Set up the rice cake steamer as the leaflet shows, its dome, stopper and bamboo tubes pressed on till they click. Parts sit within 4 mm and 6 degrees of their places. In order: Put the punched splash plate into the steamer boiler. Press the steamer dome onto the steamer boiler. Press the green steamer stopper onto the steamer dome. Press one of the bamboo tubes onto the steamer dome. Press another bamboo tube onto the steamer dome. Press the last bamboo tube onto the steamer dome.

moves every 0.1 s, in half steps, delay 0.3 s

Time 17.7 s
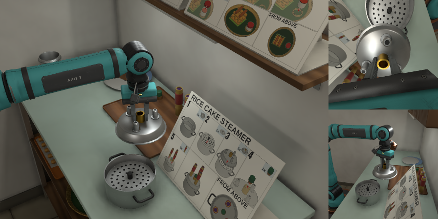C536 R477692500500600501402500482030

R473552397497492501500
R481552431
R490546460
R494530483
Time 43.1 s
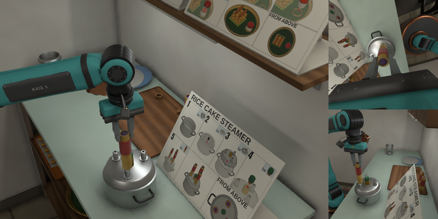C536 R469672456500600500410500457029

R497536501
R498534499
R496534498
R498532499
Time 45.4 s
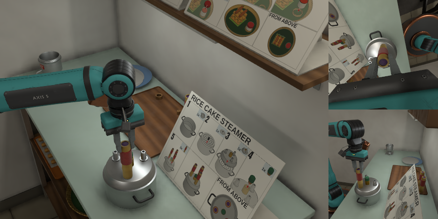C536 R469682456500600500410500457029

R497492501
R497474501
R496450503
R499428511
R502418528
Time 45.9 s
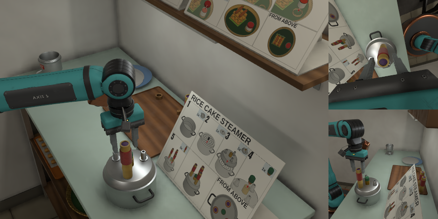C536 R469682456500600500410500457050

R509440555
R514472587
R517510612
R520534629
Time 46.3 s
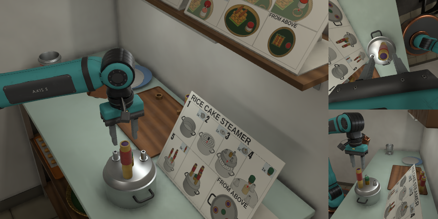C536 R469675457500600500410500457050

R523550637
R524556642
R525558644
R523558644
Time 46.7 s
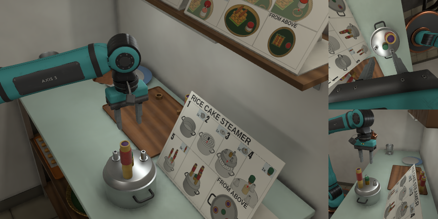C536 R473672472500600499410500457050

R523558644
R523556644
R525556644
R527554645
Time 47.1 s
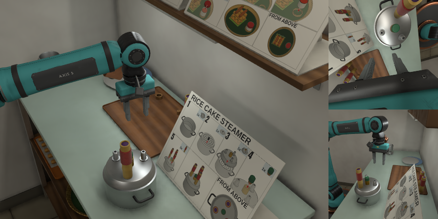C536 R477680493500600499410499457050

R536550643
R552544639
R571534631
R589526621
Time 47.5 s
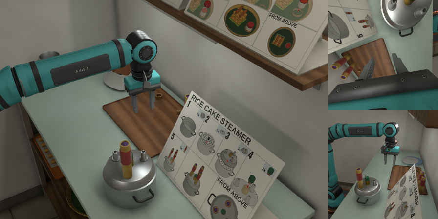C536 R480688512500600499410499457050

R603516610
R613510602
R619506594
R623506587
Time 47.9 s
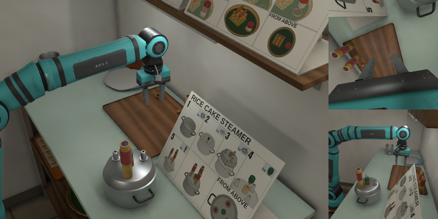C536 R490695535500600499410499457050

R612514577
R597522566
R567530545
R540530528
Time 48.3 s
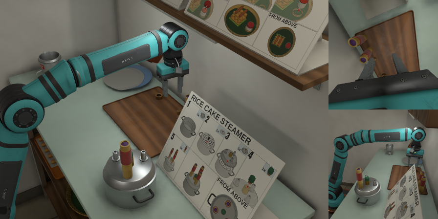C536 R508697550500600499410499457050

R518522513
hold
hold
hold
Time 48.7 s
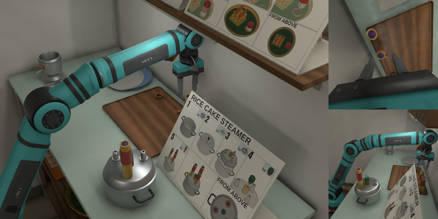C536 R520700559499600499410499457050

hold
R498518499
R498538499
R498550499
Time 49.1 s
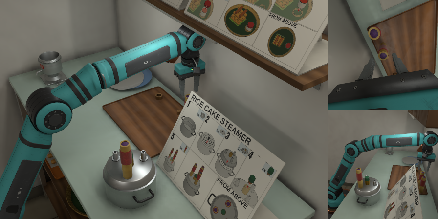C536 R522703560500600500410500457050

R497546501
R496530500
hold
hold
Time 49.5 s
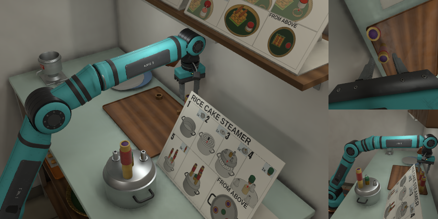C536 R522708560500600500410500457050

R498498499500500500460
R498498499500500500460
R498498499500500500460
R498498499501500498471
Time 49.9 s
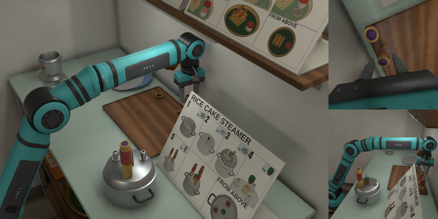C536 R522711560500600500410500457050

hold
hold
hold
R495474497500500500500
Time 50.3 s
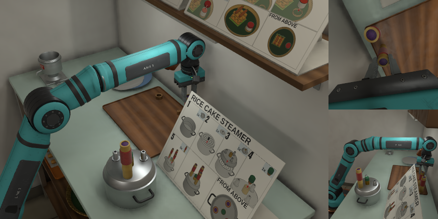C536 R522711560500600500410500457029

R489448495
R468418478
R445404458
R416418435
R395442419
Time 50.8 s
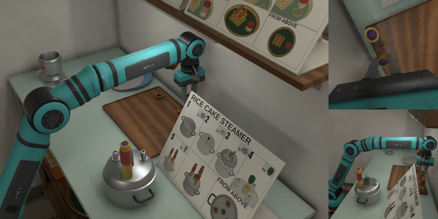C536 R522709559500600500410500457029

R380470407
R377488401
R374494397
R376492394
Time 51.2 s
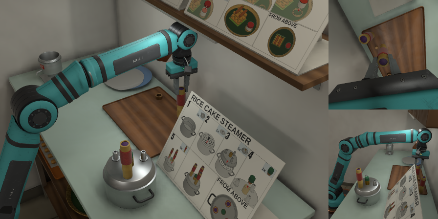C536 R512697552500600500410500457029

R382484390
R393474386
R407456380
R420442375
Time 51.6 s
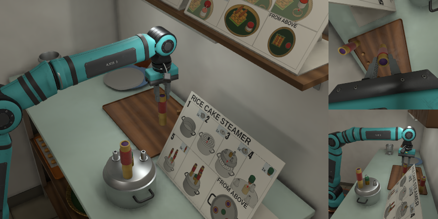C536 R494696536500600500410500457029

R428430372
R436424371
R437420372
R438416372
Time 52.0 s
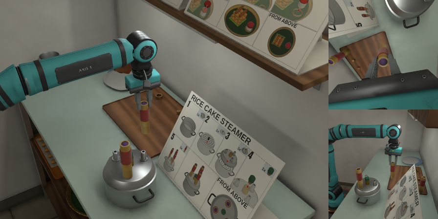C536 R479691519500600500410500457029

R439418373
R441422374
R445440384
R451462399
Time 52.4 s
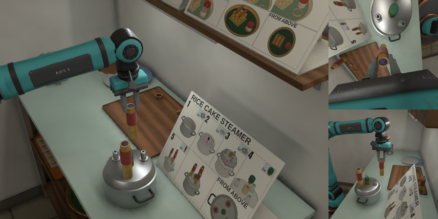C536 R469679499500600501410500457029

R464490427
R478510454
R489516477
hold
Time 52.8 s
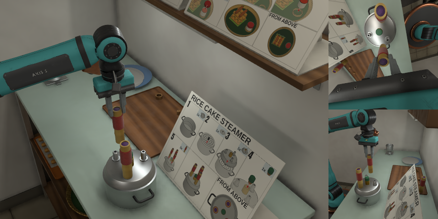C536 R462670483500600501410500457029

R495502496
hold
hold
R498508499
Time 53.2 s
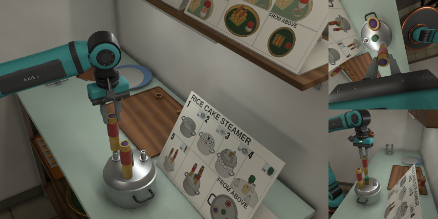C536 R458672476500600500410500457029

R498518499
R498528499
R496532498
R497534501
R496536500
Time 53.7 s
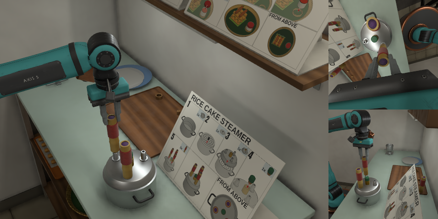C536 R458673475500600500410500457029

R497534501
R498532499
R498530499
R498526499
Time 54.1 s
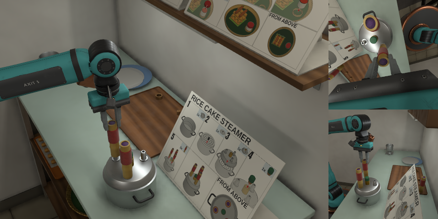C536 R458678475500600500410500457029

R498522499
hold
R498522499
hold
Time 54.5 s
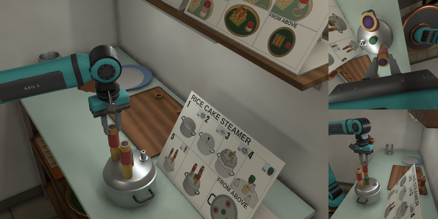C536 R458682475500600500410500457029

hold
hold
R498510499
R498504499
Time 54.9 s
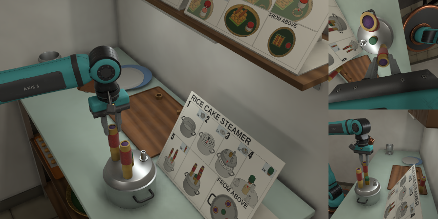C536 R458682475501600500410501457029

R498498499
R496494498
R496492498
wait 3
R496494498500500500521
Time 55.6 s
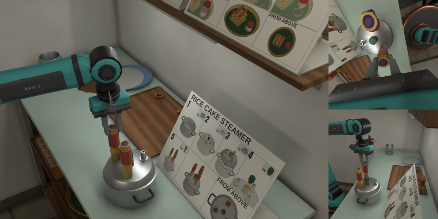C536 R458682476500600500410500457029

hold
hold
hold
R497486501
R497464501
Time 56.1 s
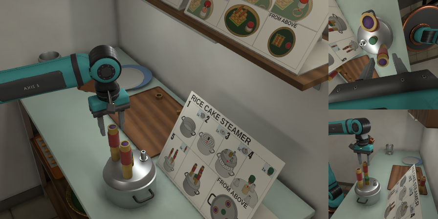C536 R458682475500600500410500457050

R499436502
R504410506
R515410516
R527430533
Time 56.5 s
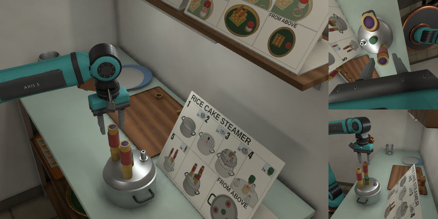C536 R458681475500600500410500457050

R545470550500498500500
R560516569500496500500
R571554578
R576576586500494500500
